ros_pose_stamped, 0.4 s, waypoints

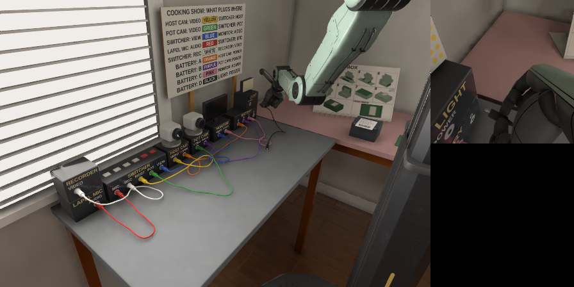R 526 -589 91, 46 13 -88, -13 -97 -21, 0, tips 24 42 128, 25 68 130, 8 54 75, -14 53 67. Base. Camera 24 727 635, 46 -75 -48, -85 -53 1
pose: {position: {x: 0.5264, y: -0.5892, z: 0.0912}, orientation: {x: -0.965, y: 0.086, z: -0.232, w: 0.086}}
gripper: {position: 0.0000}
thumb: {thumb_x: 0.0237, thumb_y: 0.0419, thumb_z: 0.1279}
index: {index_x: 0.0249, index_y: 0.0676, index_z: 0.1303}
middle: {middle_x: 0.0080, middle_y: 0.0539, middle_z: 0.0751}
ring: {ring_x: -0.0138, ring_y: 0.0525, ring_z: 0.0666}
base: {forward: 0.0000, left: 0.0000, turn_left: 0.000}

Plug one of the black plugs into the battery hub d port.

pose: {position: {x: 0.5266, y: -0.5897, z: 0.0563}, orientation: {x: -0.965, y: 0.086, z: -0.232, w: 0.086}}
thumb: {thumb_x: 0.0256, thumb_y: 0.0505, thumb_z: 0.1239}
index: {index_x: 0.0260, index_y: 0.0588, index_z: 0.1245}
middle: {middle_x: 0.0080, middle_y: 0.0545, middle_z: 0.0746}
ring: {ring_x: -0.0138, ring_y: 0.0525, ring_z: 0.0667}
